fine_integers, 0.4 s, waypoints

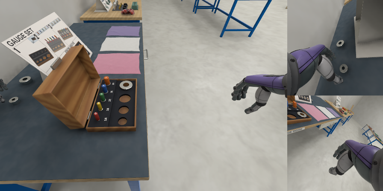R 455 -323 964, 0 0 -100, 99 17 0, 41, tips 15 19 125, 21 75 125, 4 74 126, -12 75 122. L 575 613 890, -1 0 -100, -83 -56 1, 71, tips 15 -4 124, 21 -90 125, 4 -89 125, -12 -90 121. Base. Head 0 46. Camera 175 2 1288, 70 0 -72, 0 -100 0
45543,-32342,96437,20234,23969,16,4051,1483,1883,12484,2081,7457,12549,436,7411,12560,-1244,7507,12190,57461,61338,88958,27660,-14784,-139,7061,1514,-380,12449,2124,-8978,12531,426,-8905,12500,-1234,-9001,12103,0,0,0,5,7985

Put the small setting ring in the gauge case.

45628,-32445,96379,20245,23979,-11,4072,1471,1894,12484,2079,7462,12547,438,7404,12556,-1242,7512,12186,57523,61233,88988,27650,-14812,-139,7048,1507,-393,12451,2076,-9014,12530,423,-8889,12498,-1232,-9004,12099,-86,332,-135,6,7972
